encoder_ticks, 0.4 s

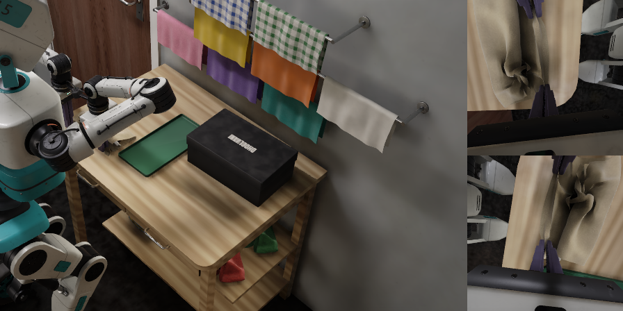R joints 109 18 -114 122 97 -66 1, 317 -46 13, 0 0 -100, 99 12 0, 7. L joints 73 40 -80 134 80 -98 8, 300 128 13, 0 0 -100, -99 -11 0, 2. Torso joints 279. Base. Camera -542 -1353 1480, 55 46 -70, 69 -72 7
3285,2254,751,3431,3149,1299,2065,7,2873,2504,1141,3568,2954,929,2140,2,279,0,0,2048

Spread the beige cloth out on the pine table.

3289,2258,755,3433,3153,1295,2073,7,2878,2503,1145,3569,2961,925,2137,0,279,0,0,2048
